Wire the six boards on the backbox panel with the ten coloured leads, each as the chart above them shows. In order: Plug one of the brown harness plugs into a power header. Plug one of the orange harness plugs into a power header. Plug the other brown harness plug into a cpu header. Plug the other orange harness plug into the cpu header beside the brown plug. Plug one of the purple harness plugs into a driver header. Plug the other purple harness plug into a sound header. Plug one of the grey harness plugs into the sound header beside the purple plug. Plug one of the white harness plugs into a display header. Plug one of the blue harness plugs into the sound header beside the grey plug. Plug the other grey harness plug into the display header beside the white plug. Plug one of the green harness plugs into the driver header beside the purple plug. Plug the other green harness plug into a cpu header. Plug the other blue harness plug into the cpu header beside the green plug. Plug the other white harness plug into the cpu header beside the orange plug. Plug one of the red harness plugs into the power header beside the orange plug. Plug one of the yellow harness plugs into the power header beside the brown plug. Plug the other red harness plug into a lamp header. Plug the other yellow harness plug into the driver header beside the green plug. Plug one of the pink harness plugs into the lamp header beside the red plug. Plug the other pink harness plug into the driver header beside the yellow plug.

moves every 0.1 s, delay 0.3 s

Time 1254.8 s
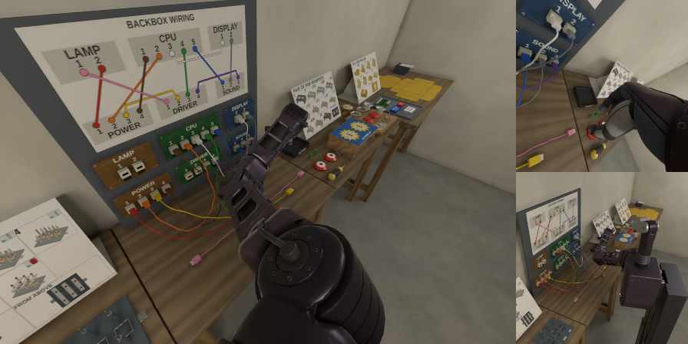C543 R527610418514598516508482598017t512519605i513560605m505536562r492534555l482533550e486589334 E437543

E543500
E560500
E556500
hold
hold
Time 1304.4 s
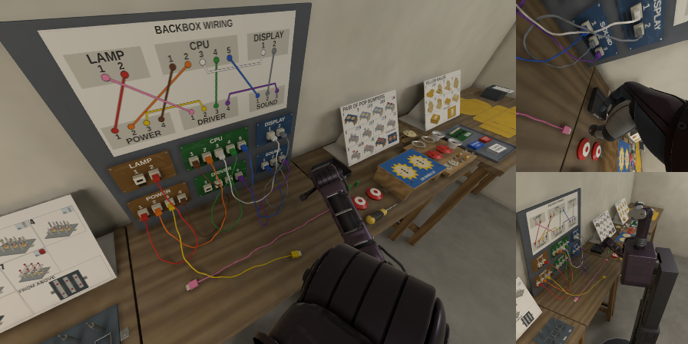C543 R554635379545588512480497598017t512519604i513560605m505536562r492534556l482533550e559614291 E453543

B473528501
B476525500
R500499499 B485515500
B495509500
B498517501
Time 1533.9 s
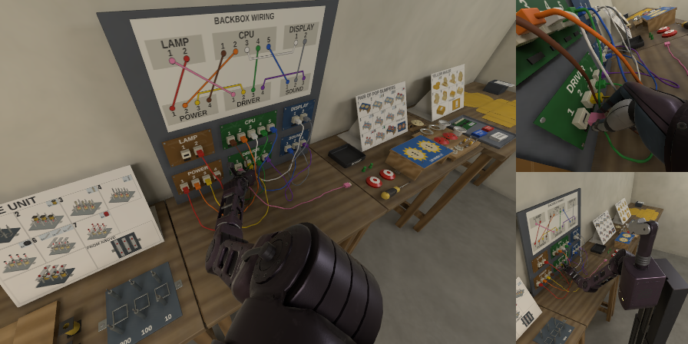C543 R481651417457547577590515540007t509525607i513552607m505538553r491536547l481535543e480614307 E435543

hold
R499499500
hold
R499499501t505523493i504479493
Rt505525492i504477492
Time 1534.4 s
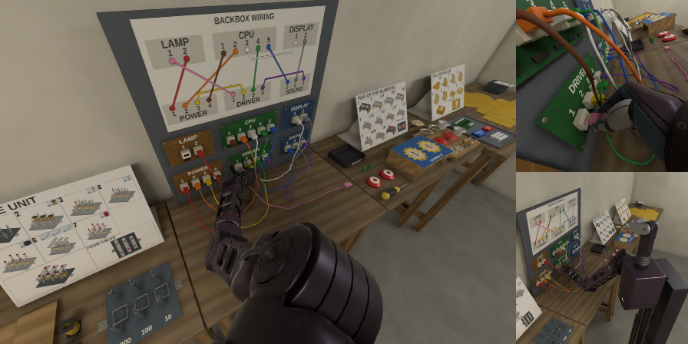C543 R480650418459550577591513540007t509526607i513552607m505538553r491536547l481535543e479613309 E435543

Rt506527491i504475491
Rt506528490i501473489
Rt507530489i504470488
Rt508532488i506469487
R499500499t508532488
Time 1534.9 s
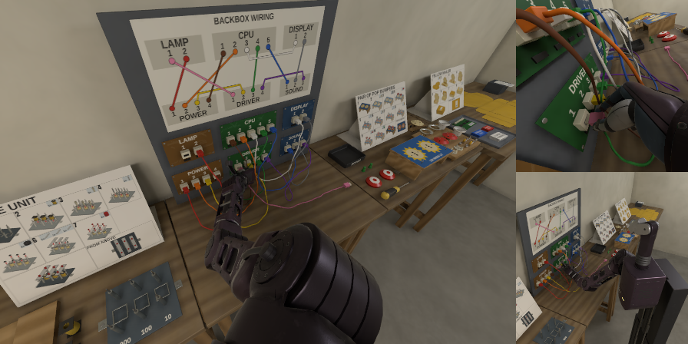C543 R480650418459550577591513540006t507527606i513552607m505538553r491536547l481535543e479613309 E435543

hold
R498500499498502502500
R498500498497505504500
R498499498494506505500
R497498499493506504500
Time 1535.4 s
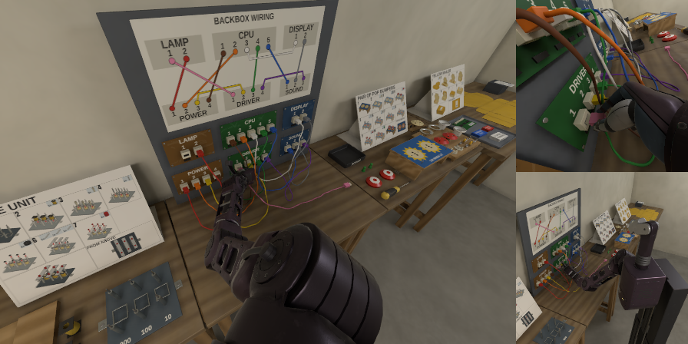C543 R480650418459550577591513539006t507527606i513552607m505538553r491536547l481535543e478613309 E435543

R498500499499504504500
R499502499505503505500
R499501499502502502500
R499498500496501499500
R499498500497500499500
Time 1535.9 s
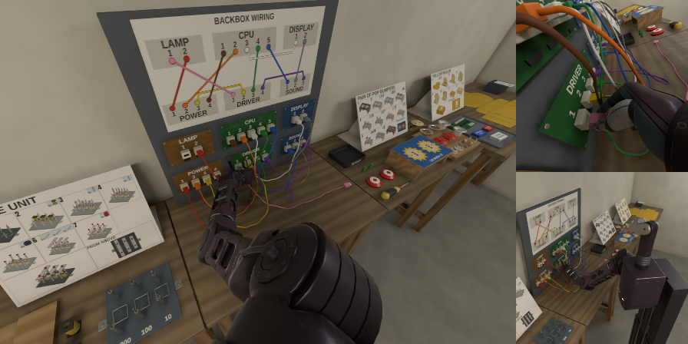C543 R480650418462550578593523530006t507527606i513552607m505538553r491536547l481535543e476611310 E435543

R499500499501499500500
R499501499502499501500
hold
hold
R499499500497500498500
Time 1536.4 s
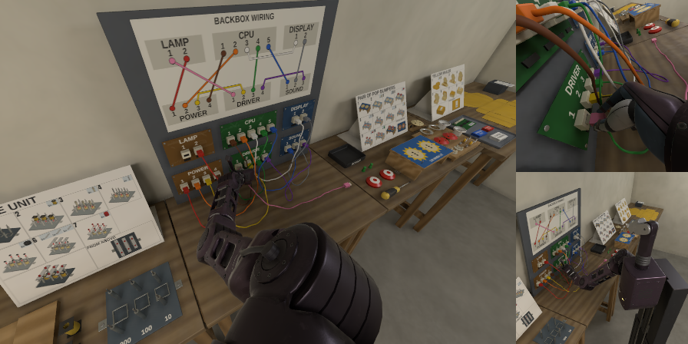C543 R480650418463551578593523529006t507527606i513552607m505538553r491536547l481535543e475610310 E435543

R499498500495500497500
R500500500502500501500
R500503499509500504500
R500501500502500501500
R499498501493500497500
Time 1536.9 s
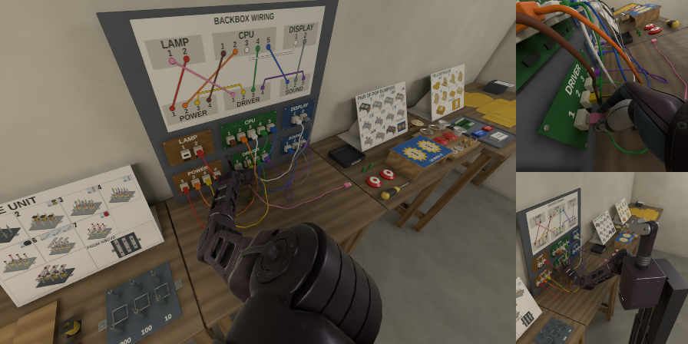C543 R480650418463553576593523528006t506527606i513552607m505538553r491536547l481535543e475610311 E435543

R499499500499500499500t508530489i505471488
R500502499508500503500t509532488i506469487
R500500500502500501500
R499497501492500497500
R499497501495500498500t509530489i505471488
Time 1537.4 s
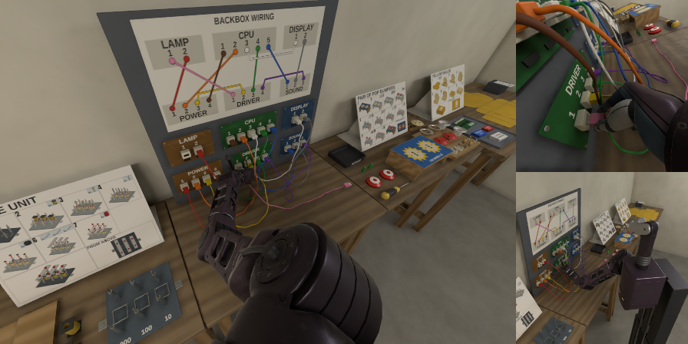C543 R480650418463550579593524529006t506527606i513552607m505538553r491536547l481535543e476611310 E435543

R499500500502500501500t509532488i506469487
R499501499504500501500
hold
hold
hold
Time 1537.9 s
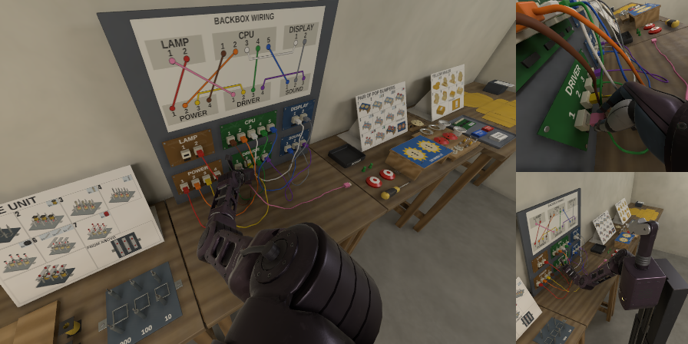C543 R480650418463551578593524529005t505527606i513552607m505538553r491536547l481535543e476610311 E435543

R501500498501498499500
R502500497502495497500
R502500497503494495500t509529490i504472489
R503499497503494494500t508522494i503478493r500500499
R502499497502495495500t508520495i502480494
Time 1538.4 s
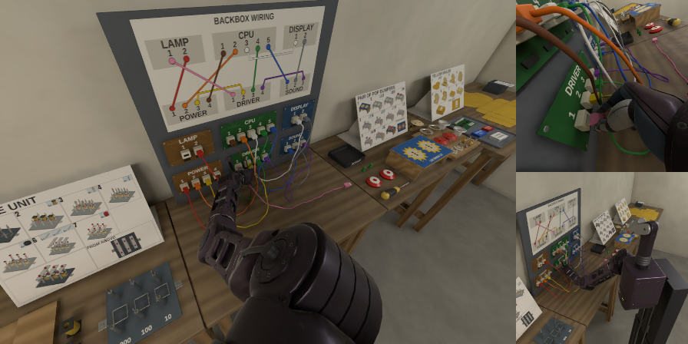C543 R480650418462550578593522531005t505527606i513552607m505538553r491536547l481535543e477611310 E435543

R501499498502496497500
hold
hold
hold
hold
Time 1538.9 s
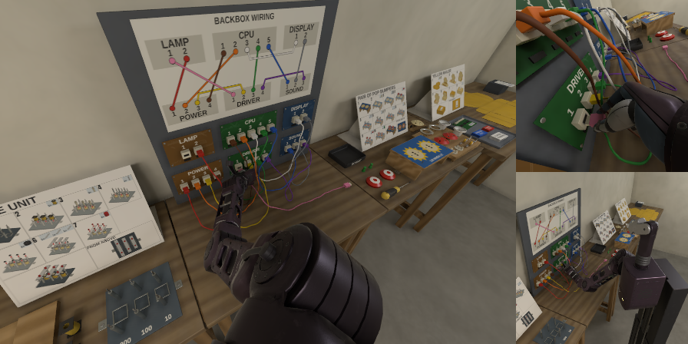C543 R481650417459550576591513540007t506525606i513551607m505538553r492536547l481535543e479614308 E435543

hold
hold
hold
R502499500495504504500
R502498501491506508500
R501498501494505506500
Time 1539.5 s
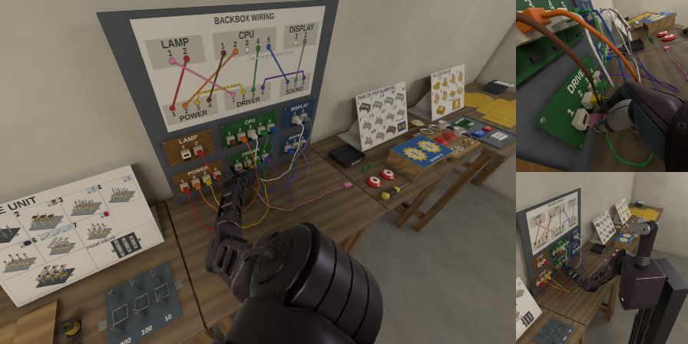C543 R481650417459550576591513540007t506525606i513551607m505538553r492536547l481535543e479614308 E435543

R500499500498502502500
hold
hold
hold
hold
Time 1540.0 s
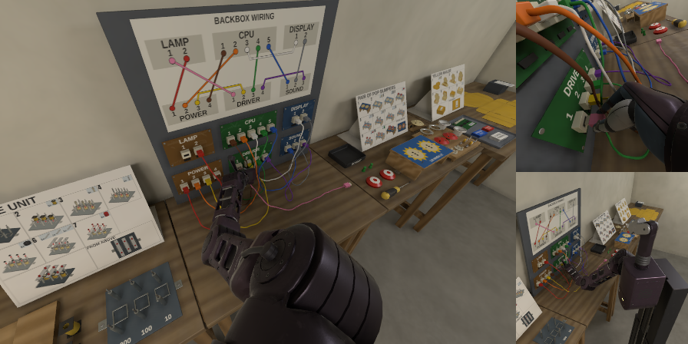C543 R481650418460553575592523533007t507525606i513551607m505538553r492536547l481535543e478611310 E435543

hold
R500499499
R499499500
hold
R499499500
R499499500
R499499500
R499499501t507525493i504479493
Rt507527492i504477492
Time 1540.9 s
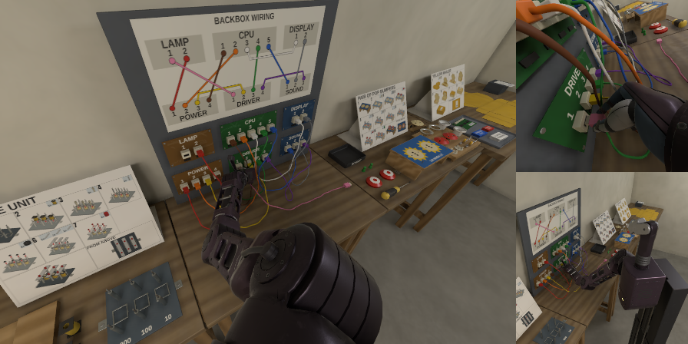C543 R481650418460553575592523533007t507525606i513551607m505538553r492536547l481535543e478611311 E435543

Rt508529491i505475491
Rt508531490i505473489
Rt509533489i505471488
Rt509534488i506470487
hold
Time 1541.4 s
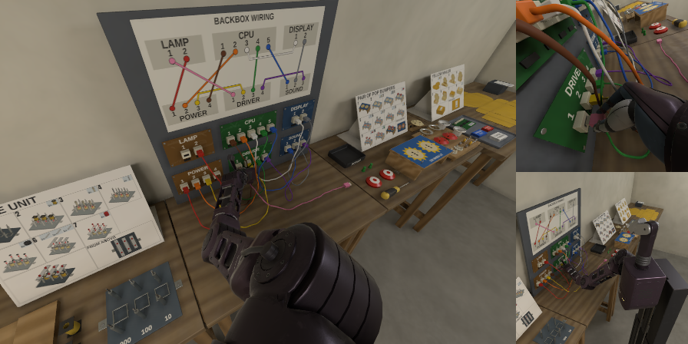C543 R481650419460553575592523533007t506525606i513551607m505538553r492536547l481535543e478611312 E435543

hold
R498500499500501500500
hold
R498499499498502499500
R498498498497502499500t510532489i505472488
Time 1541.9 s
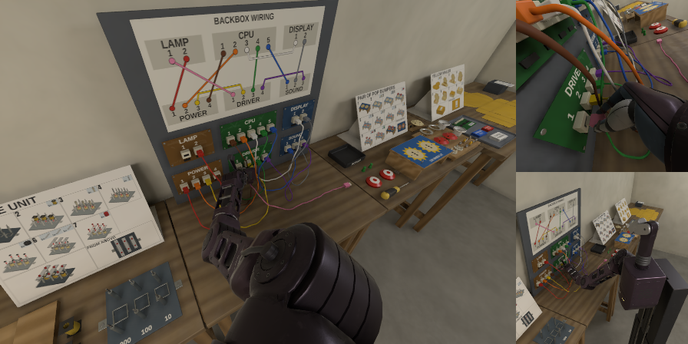C543 R481650419460553575592523532006t505525606i513550607m505538553r492536547l481535543e477611312 E435543

R499500498501502501500t510534488i505471487
R499502498506501503500t510531490i505473489
R499501499503500502500t510533489i505471488
R499499499499499499500t509526493i503478492
R500498500498500499500t509522494i503482494
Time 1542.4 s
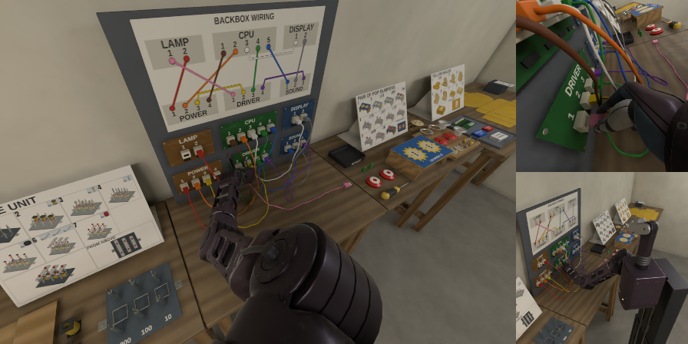C543 R481650418462553576593524529006t505526606i514550607m505538553r492536547l481535543e477610311 E435543

hold
Rt509524494i503481494
R500499499t509525493i502478492
Rt509526492i500475491
Rt509528491i500474489
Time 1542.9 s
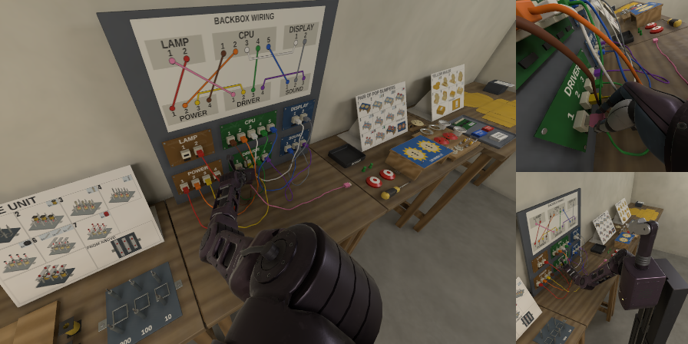C543 R481650418462553576593524529006t505526606i516551608m505538553r492536547l481535543e476610311 E435543

Rt509523494i504480493
Rt508522495i502481494
Ri500481494
Rt509523494i499479493
Rt508522494i503481494
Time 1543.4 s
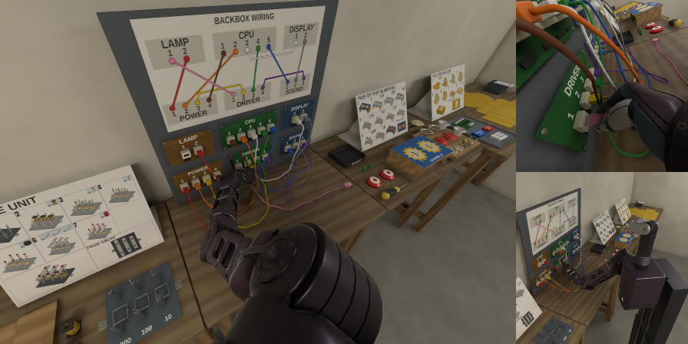C543 R481650418462553576593524529005t505527606i518550608m505538553r492536547l481535543e476610311 E435543

hold
R500499499500499500500i501481494
R501499498499498500500
R501499498499497501500
R501498498499497502500
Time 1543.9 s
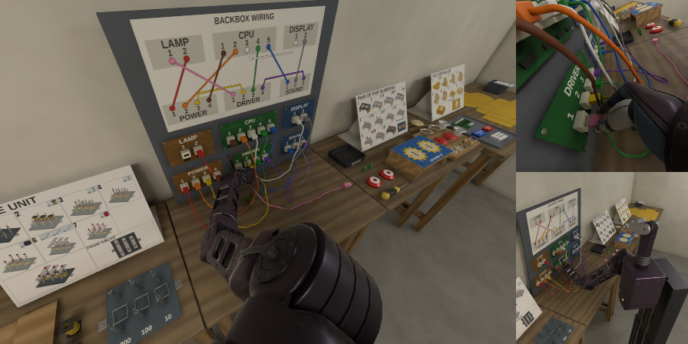C543 R481650418462553576592524530007t506524606i513549607m505538553r492536547l481535543e476610311 E435543

hold
hold
hold
hold
hold
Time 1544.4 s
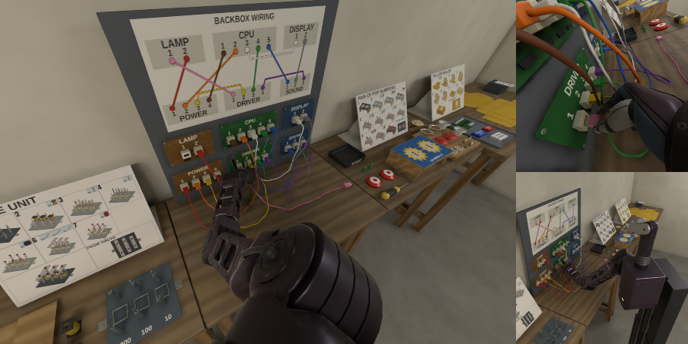C543 R481650418458553574591526533008t506524606i513549607m505538553r492536547l481535543e477611310 E435543

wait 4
R501500500
R502500500499500499500
hold
R500499500
hold
hold
hold
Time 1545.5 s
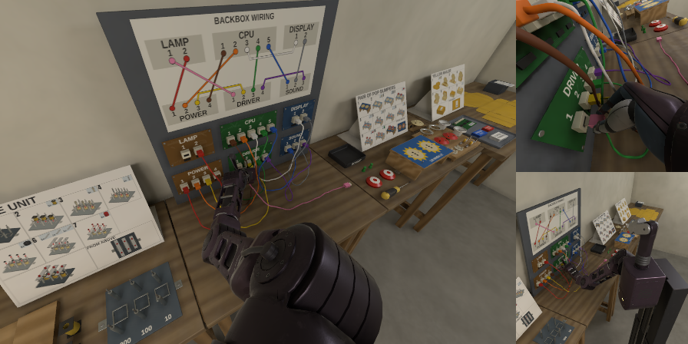C543 R481650418459554573591526532008t506524606i513549607m505538553r492536547l481535543e478611311 E435543

R499499499499500501500
hold
R499499500
R499500501500500501500
hold
